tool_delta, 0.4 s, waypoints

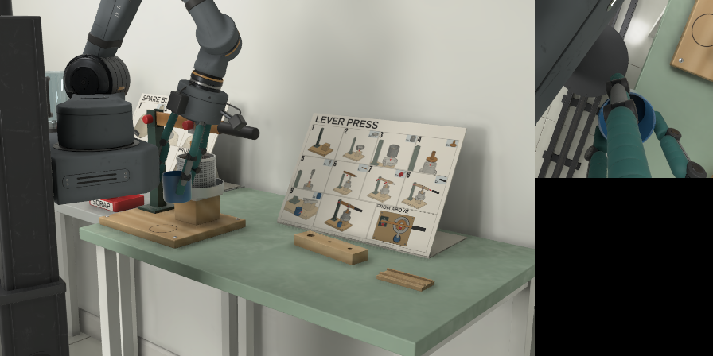R -183 303 1330, -31 95 3, -35 -14 92, 60. Base. Camera 484, 0 22 98, 100 0 0

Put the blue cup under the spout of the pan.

R499585563485492548492 B500500500
